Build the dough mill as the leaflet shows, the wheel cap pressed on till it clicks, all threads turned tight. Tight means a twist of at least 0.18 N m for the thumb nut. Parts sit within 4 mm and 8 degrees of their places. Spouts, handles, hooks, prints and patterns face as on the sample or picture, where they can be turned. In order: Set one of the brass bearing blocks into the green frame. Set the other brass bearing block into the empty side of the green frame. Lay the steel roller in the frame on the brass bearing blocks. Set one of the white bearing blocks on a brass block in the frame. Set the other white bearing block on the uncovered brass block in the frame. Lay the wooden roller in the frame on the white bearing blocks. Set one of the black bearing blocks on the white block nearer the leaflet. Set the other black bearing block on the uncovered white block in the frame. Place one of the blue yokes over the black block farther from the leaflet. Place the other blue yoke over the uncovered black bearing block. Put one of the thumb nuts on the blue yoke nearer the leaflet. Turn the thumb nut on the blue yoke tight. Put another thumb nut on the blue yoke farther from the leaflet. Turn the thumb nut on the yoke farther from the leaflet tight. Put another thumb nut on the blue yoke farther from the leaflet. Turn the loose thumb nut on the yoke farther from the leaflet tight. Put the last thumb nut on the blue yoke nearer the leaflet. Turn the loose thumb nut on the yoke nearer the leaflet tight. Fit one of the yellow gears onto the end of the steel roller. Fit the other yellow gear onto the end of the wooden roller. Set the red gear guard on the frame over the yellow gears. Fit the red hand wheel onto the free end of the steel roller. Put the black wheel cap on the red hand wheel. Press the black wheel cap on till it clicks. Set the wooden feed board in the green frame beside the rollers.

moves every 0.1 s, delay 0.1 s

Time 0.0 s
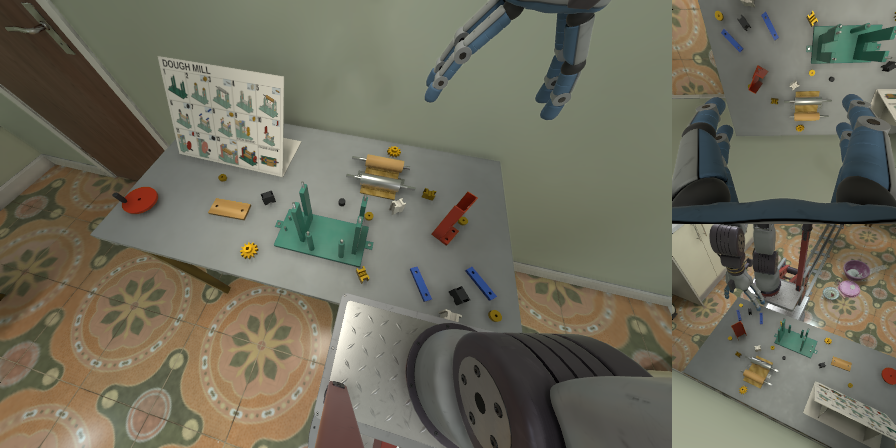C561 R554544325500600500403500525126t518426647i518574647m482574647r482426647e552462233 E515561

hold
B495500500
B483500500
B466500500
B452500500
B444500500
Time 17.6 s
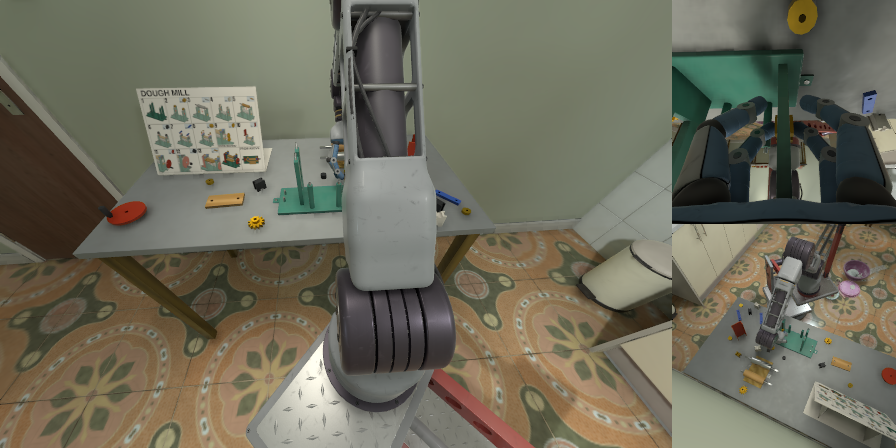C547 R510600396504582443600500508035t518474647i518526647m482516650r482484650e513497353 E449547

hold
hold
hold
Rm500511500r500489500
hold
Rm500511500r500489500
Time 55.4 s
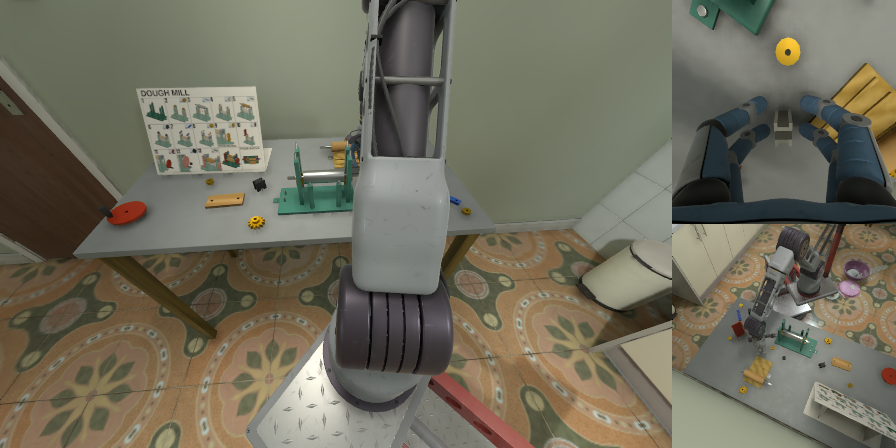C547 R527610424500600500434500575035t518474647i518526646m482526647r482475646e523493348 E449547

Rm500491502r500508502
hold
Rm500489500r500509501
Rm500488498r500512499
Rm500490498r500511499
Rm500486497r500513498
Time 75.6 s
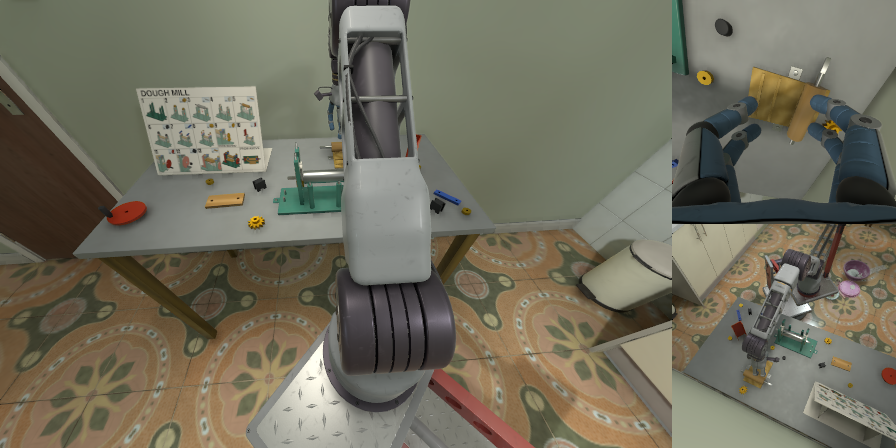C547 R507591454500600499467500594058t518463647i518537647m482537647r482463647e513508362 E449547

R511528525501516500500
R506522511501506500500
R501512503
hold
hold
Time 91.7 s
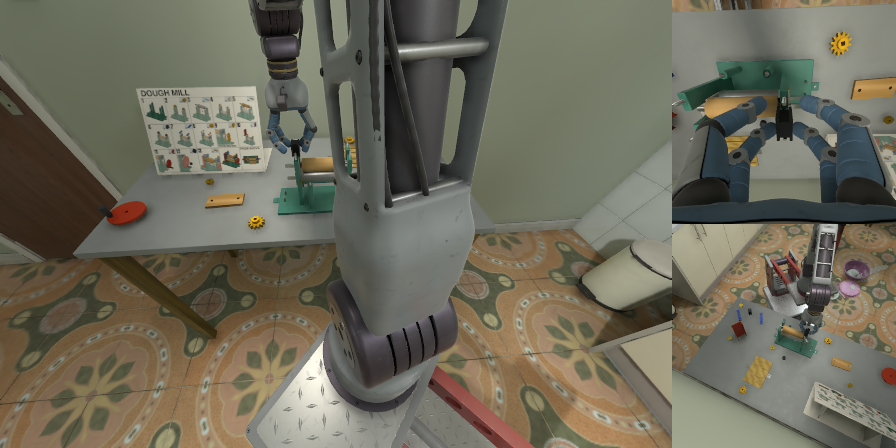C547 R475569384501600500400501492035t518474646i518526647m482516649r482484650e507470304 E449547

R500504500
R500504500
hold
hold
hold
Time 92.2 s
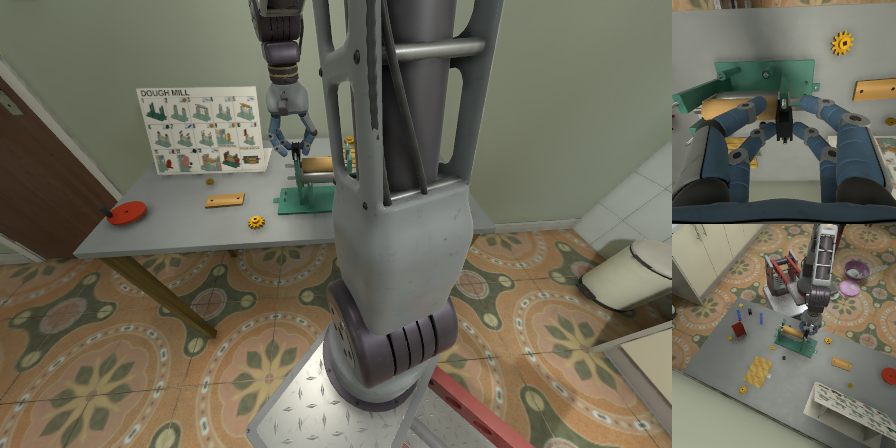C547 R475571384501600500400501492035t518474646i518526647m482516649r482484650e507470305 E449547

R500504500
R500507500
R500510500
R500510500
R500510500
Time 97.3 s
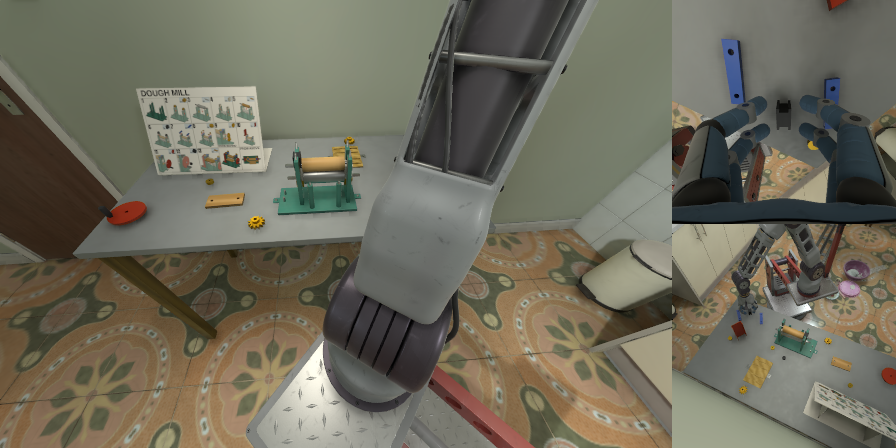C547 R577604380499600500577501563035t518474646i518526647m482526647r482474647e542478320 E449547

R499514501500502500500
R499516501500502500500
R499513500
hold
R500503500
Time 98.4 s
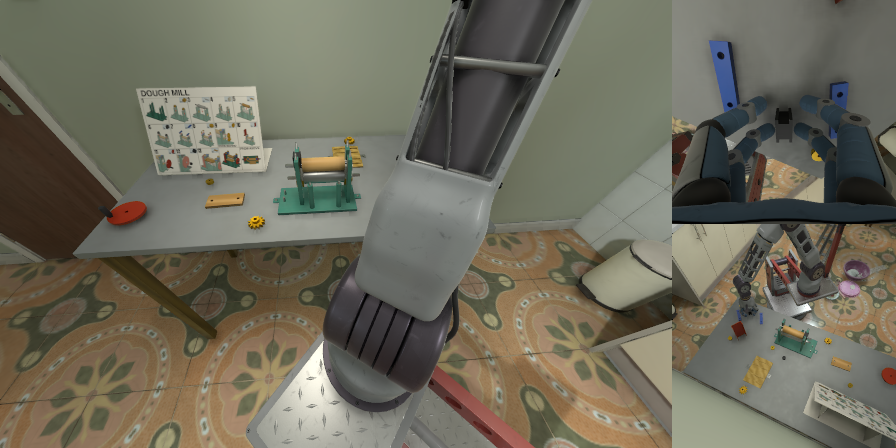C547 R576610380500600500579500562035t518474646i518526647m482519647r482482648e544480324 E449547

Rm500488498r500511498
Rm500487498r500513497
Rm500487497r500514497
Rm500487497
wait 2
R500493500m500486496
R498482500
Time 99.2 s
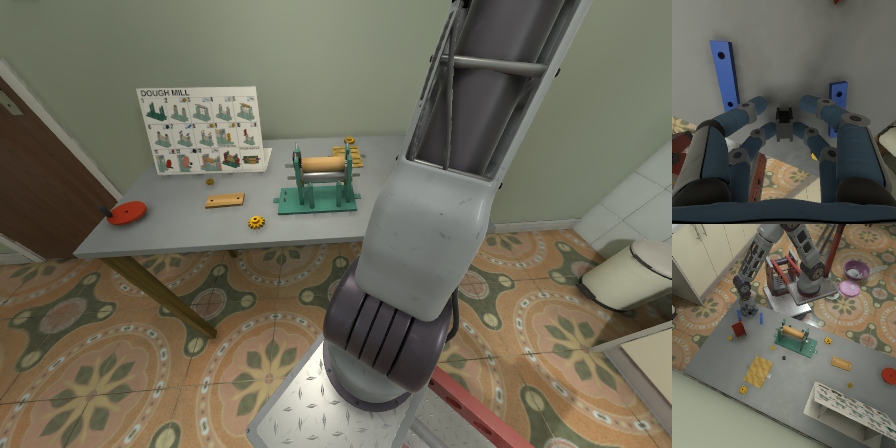C547 R576610380500600500579500562035t518474646i518526647m482516650r482484650e544480323 E449547

R491467502
R482456505500501500500
R475451506500505500500
R470453507500509500500
R465457508500513500500
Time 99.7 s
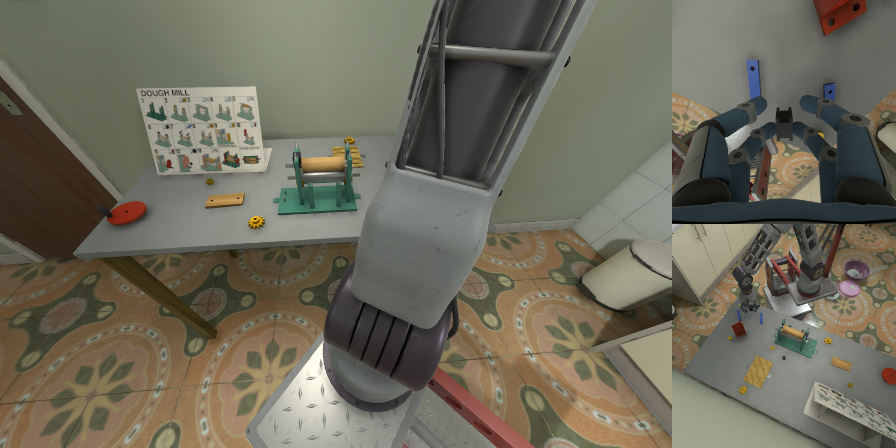C547 R569591382500600500581500558035t518474646i518526647m482516650r482484650e536475314 E449547

R461461510500515500500
R458465511500516501500
R455469511499517501500
R452474512499517501500
R450477512500517500500
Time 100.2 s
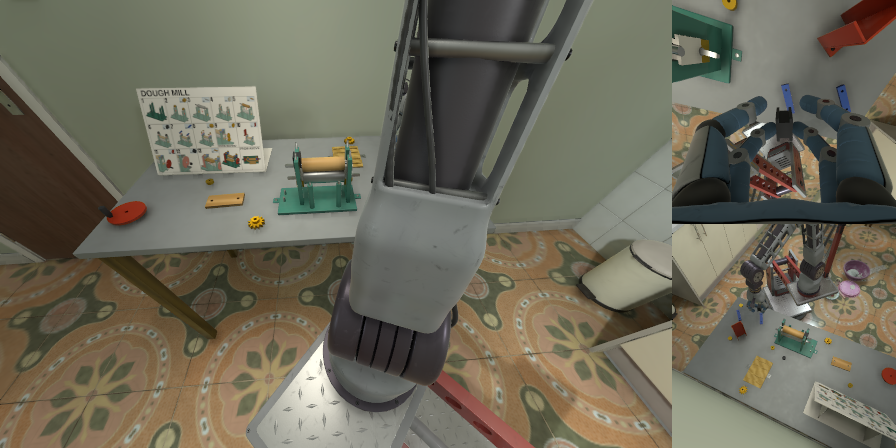C547 R548573387500600499594500534035t518474646i518526647m482516650r482484650e526470306 E449547

R449480513500516500500
R448483513500514501500
R447486513500511501500
R449489512500508501500
R457500510
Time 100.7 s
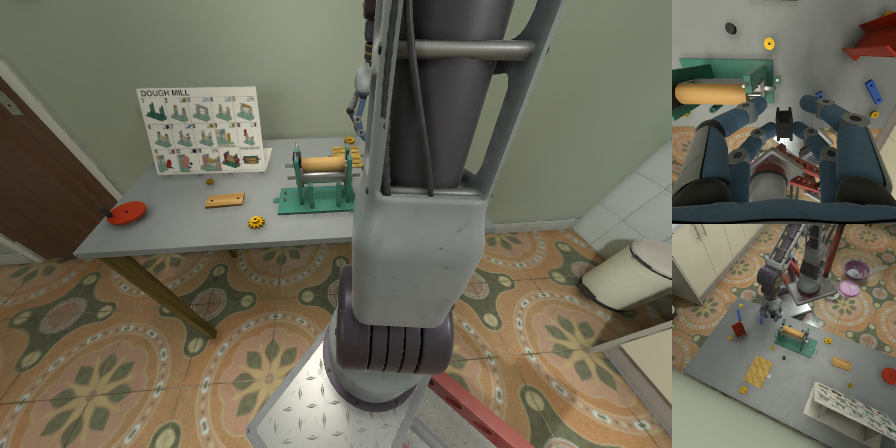C547 R521563394500600500599500511035t518474646i518526647m482516650r482484650e519470305 E449547

R468511508
R482516505
R494513502
R500508500
hold
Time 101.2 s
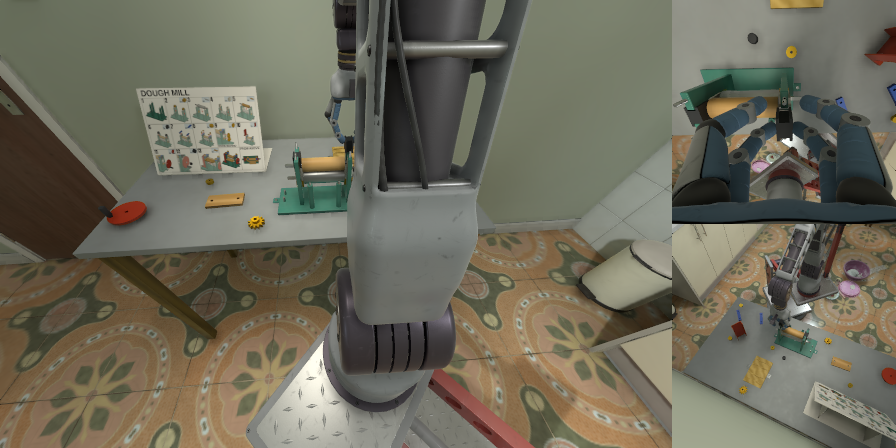C547 R510568396500600499600500509035t518474646i518526647m482516650r482484650e516471309 E449547

hold
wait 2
R500500500500500499500
R500500499501500498500
R500501499
R500502500
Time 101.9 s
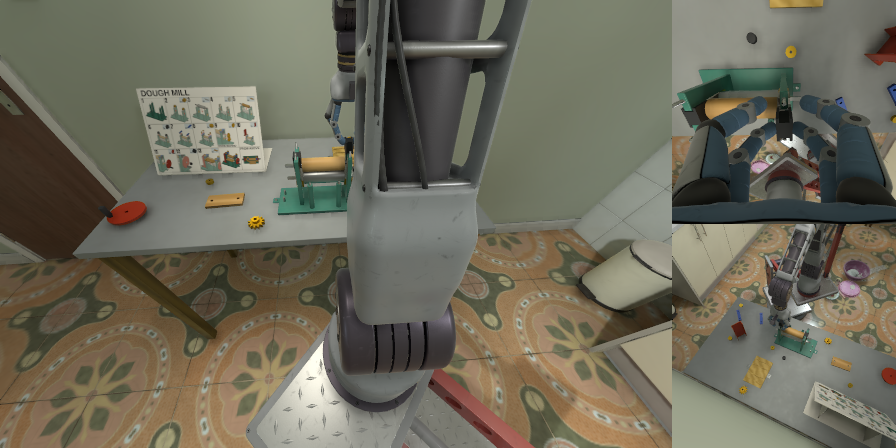C547 R510569396501600500600499509035t518474646i518526647m482516650r482484650e516471309 E449547

R500504500
R500504500
R500504500
R500504500
R500503500
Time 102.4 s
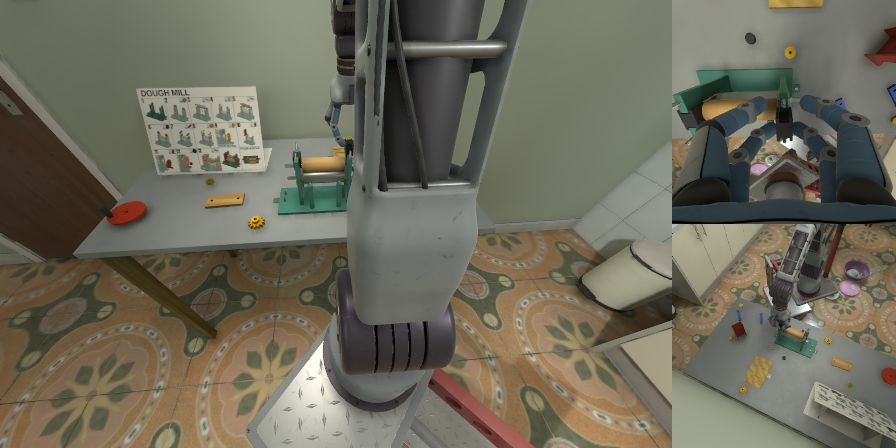C547 R510570396501600500600499509035t518474646i518526647m482516650r482484650e516471310 E449547

R500501500
hold
hold
R500504500
R500508500
R500510501
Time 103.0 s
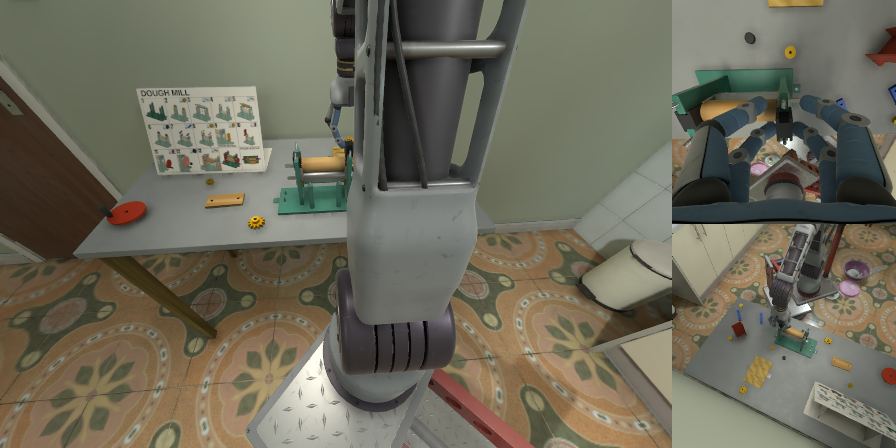C547 R510571396501600500600499509035t518474646i518526647m482516650r482484650e515471310 E449547

R500509501
R500510500
R500510499
R500507500
R500504500
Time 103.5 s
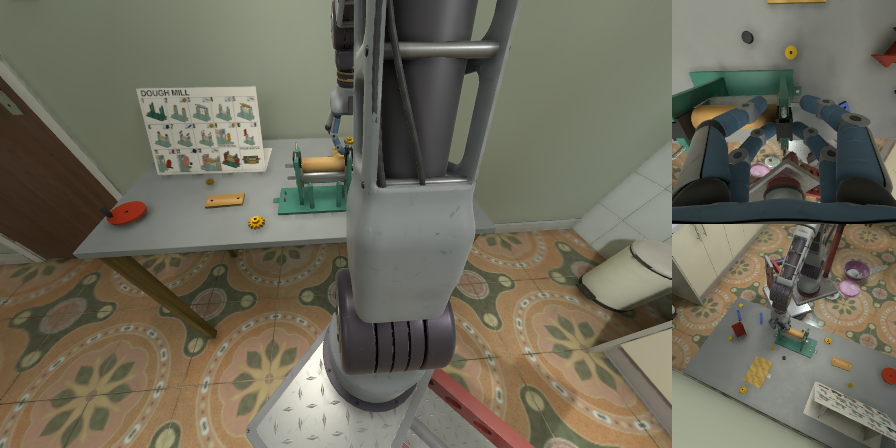C547 R510576396501600500600499509035t518474646i518526647m482516650r482484650e515472312 E449547

hold
R500501500
hold
hold
Rm500511500r500489500
hold
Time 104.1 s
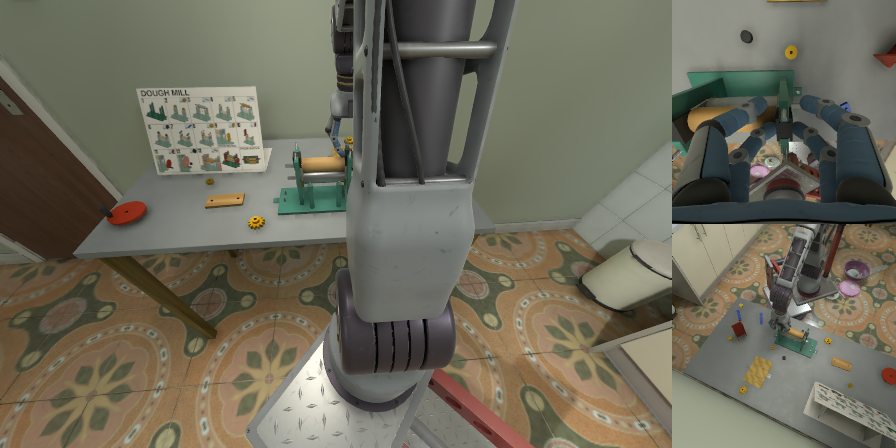C547 R510578396501600500600499509035t518474646i518526647m482516650r482484650e515472313 E449547

Rm500511500r500489500
Rm500506499r500494499
Rm500501498r500499498
Rm500499498r500501498
Rm500499498r500501498
hold
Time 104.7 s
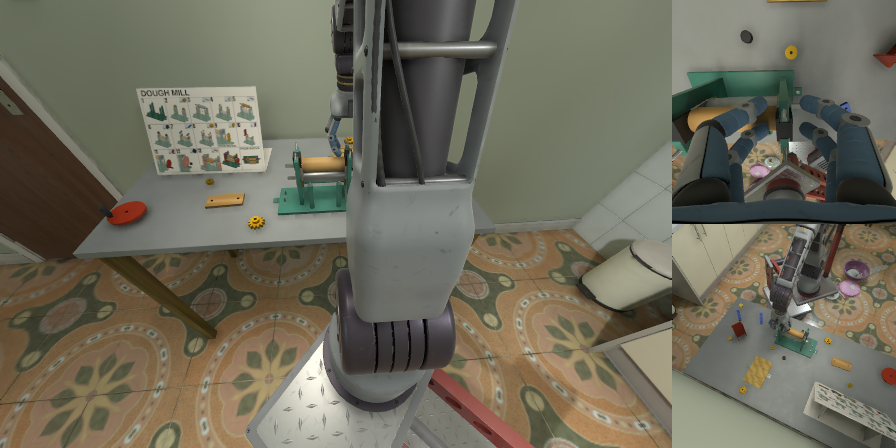C547 R510577396501600500600499509035t518474646i518526647m482526647r482474647e515472313 E449547

Rm500500499
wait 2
R500488500t500498500i500502500m500502500r500498500
R501475499500499500500
R505462498500496500500
R512462495499493500500
R525482490499491500500
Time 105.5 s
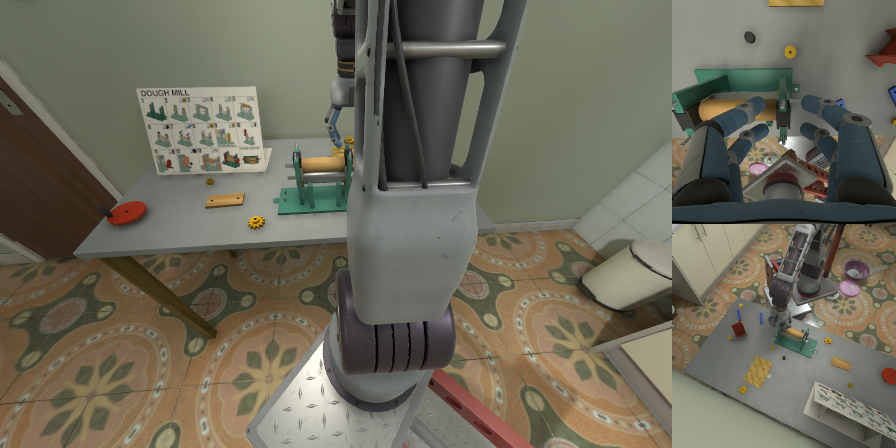C547 R511569396501600500599499511039t518472646i518527647m482527647r482472647e516471309 E449547

R536509486500490500500
R541528483500489500500
R540533484500489500500
R538536485499489500500
R537537485499489500500
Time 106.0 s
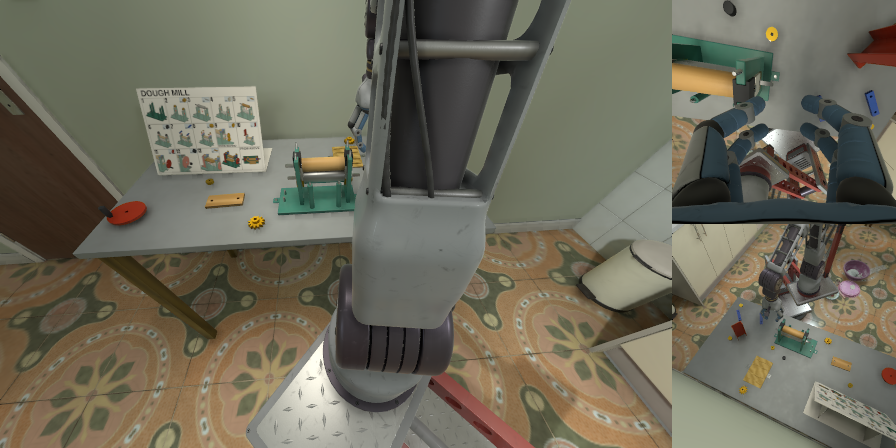C547 R527572389500600500596499528039t518472646i518527647m482528647r482472647e520470304 E449547

R537537485500489500500
R536538485500489500500
R535538485500489500500
R534539486500490500500
R532539487501491500500
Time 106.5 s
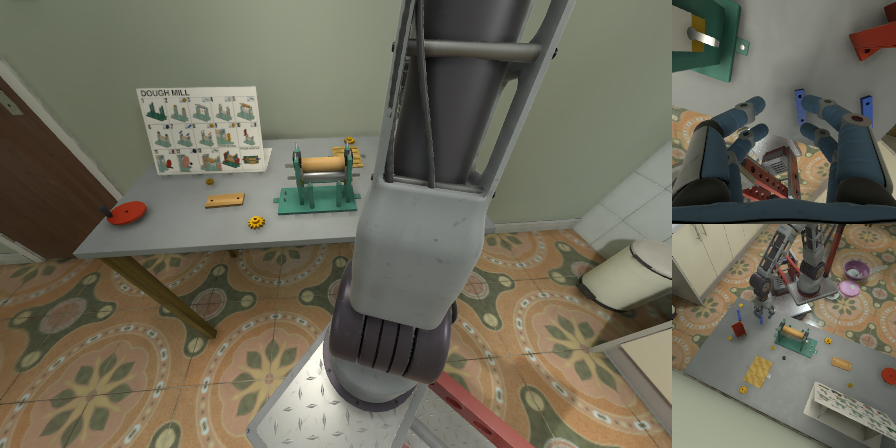C547 R546592382499600499589501546039t518472646i518527647m482528647r482472647e527472310 E449547

R528540489500493499500
R518533493500496499500
R508524497
R501512499500499500500
hold
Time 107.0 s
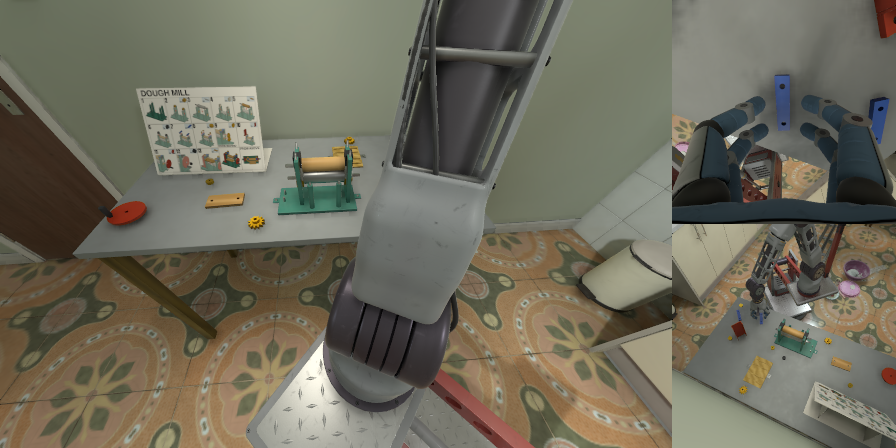C547 R557609377500600500583500555039t518472646i518527647m482528647r482472647e534476319 E449547

hold
hold
hold
R499505500t500503500i500496500m500496500r500504500
R499511500t500505500i500495500m500494500r500506500
R499514501i500495500
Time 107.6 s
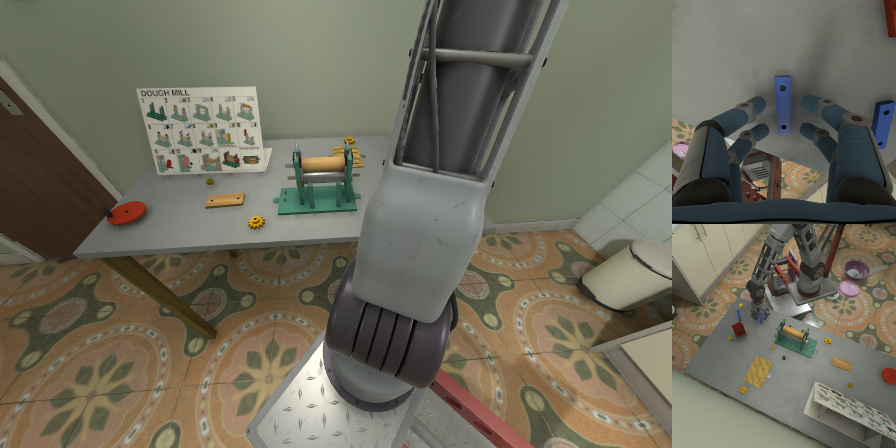C547 R557611377500600500583501556036t518474646i518526647m482526647r482474647e535477320 E449547

R499513501t500504500i500495500m500494500r500506500
R499509500t500504500i500495500m500494500r500506500
R500506500t500504500i500495500m500494500r500506500
Rt500504500i500495500m500494500r500506500
Rt500504500i500495500m500494500r500506500
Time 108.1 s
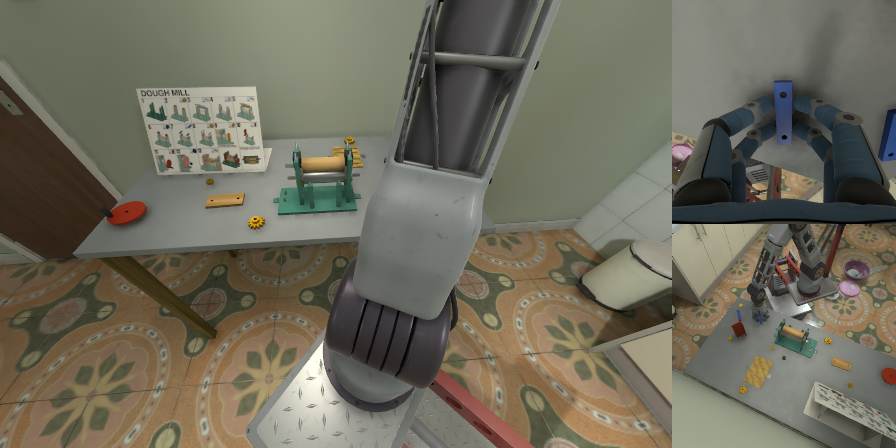C547 R557616378500600500583500556021t518481646i518518647m482518647r482482647e536479324 E449547

Rt500504500i500495500m500494500r500506500
Rt500500501i500499499m500498499r500502499
Rt500512495i500481492m500480491r500520491
Rt500524487i500465480m500464479r500537479
Rt500532480i500456469m500455468r500546467
Rt500531481r500545468
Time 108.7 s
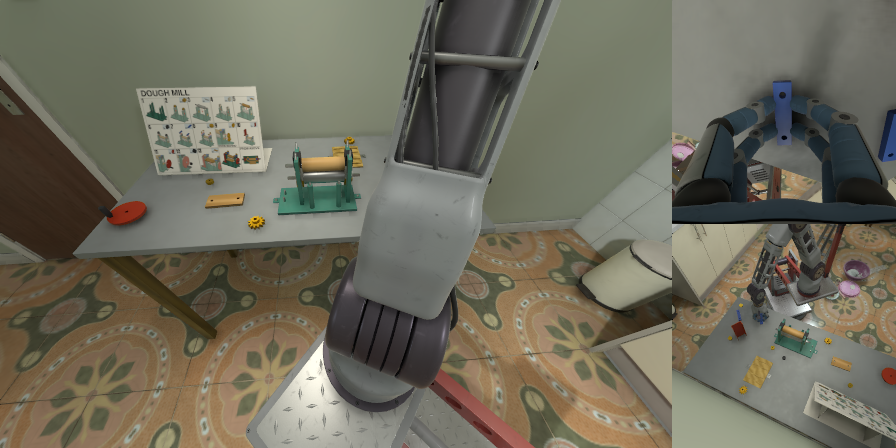C547 R557616378500600500583500556013t518485646i518514646m482514646r482485646e536479324 E449547

R500500499t500530482r500544469
R499493499
R498483500500502500500
R493468503500505500500
R487456505500507500500
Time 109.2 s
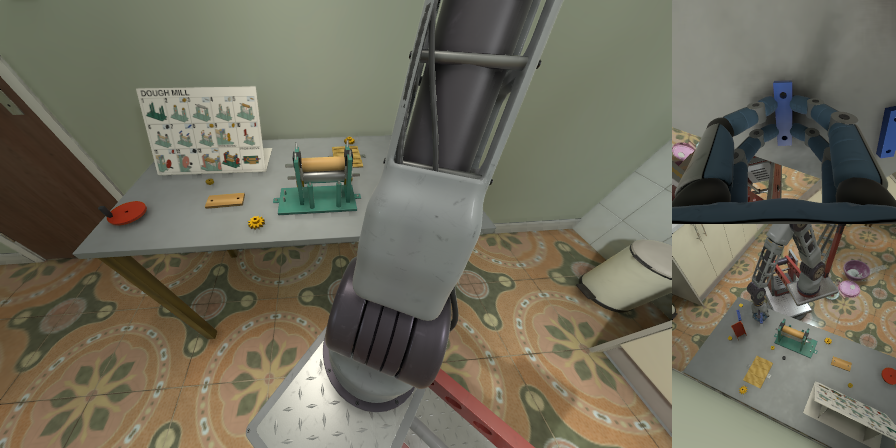C547 R556613377500600500583500555012t518486645i518514646m482514646r482486646e535477322 E449547

R479451507500509500500
R474453508500511500500
R470456510500512500500
R467459510500512501500
R464461511499513501500
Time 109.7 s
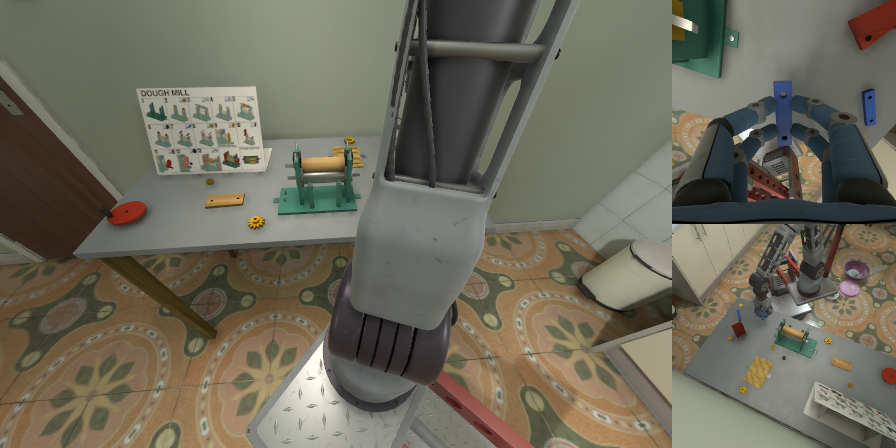C547 R546590381500600500591500540012t518486645i518514646m482514646r482486646e526471308 E449547

R462463512499513501500
R460466513499512500500
R459468513500512500500
R457469514500511500500
R458473513500510501500
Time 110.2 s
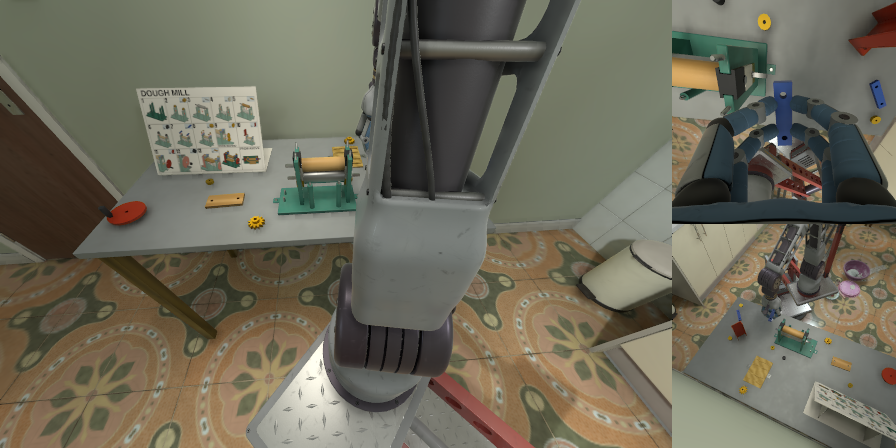C547 R526572387500600499598500520012t518486645i518514646m482514646r482486646e520469302 E449547

R464488511500507501500
R474503508500505501500
R486512505
R495512502500501500500
hold
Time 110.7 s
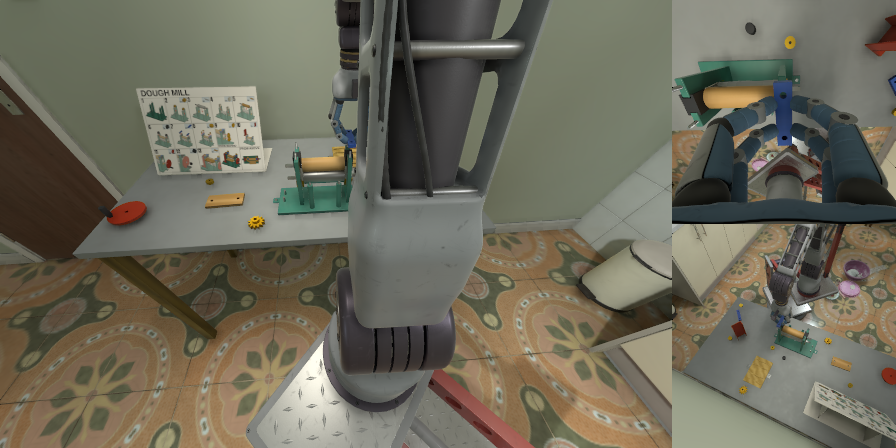C547 R511567392500600499600500508012t518486645i518514646m482514646r482486646e516470305 E449547

R500503500
hold
hold
hold
R500501500500500501500
R500502500
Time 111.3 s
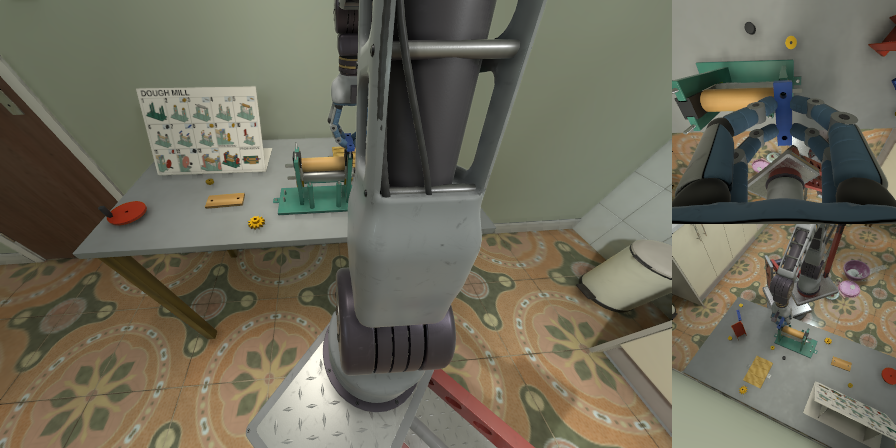C547 R511569392500600499600500508012t518486645i518514646m482514646r482486646e516470306 E449547

R501503500500500501500
R500503500
R500503500
R500504500
hold
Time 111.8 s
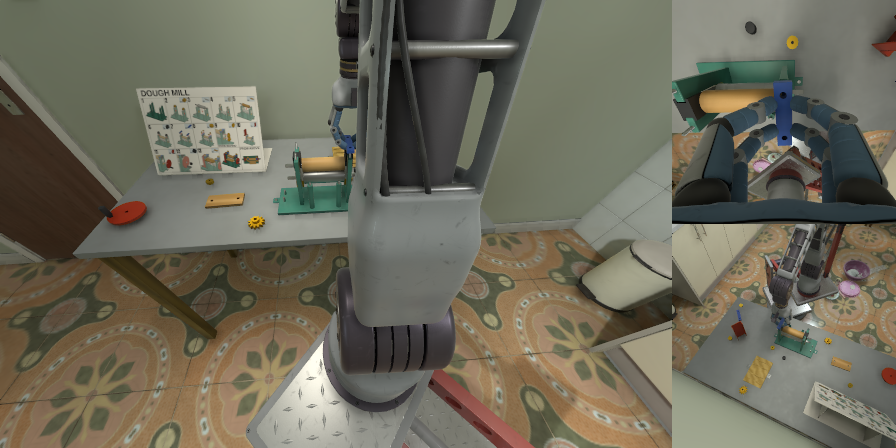C547 R510571392498600499600502508012t518486645i518514646m482514646r482486646e516470306 E449547

R500502500
hold
hold
hold
R500503500
R500506500
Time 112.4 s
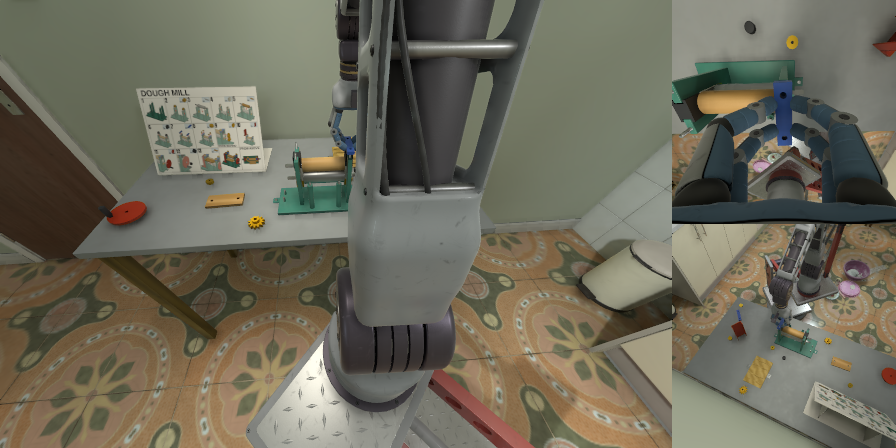C547 R511572392498600499600502508012t518486645i518514646m482514646r482486646e516470307 E449547

R500508500
R500507499
R500506500
R500504500
hold
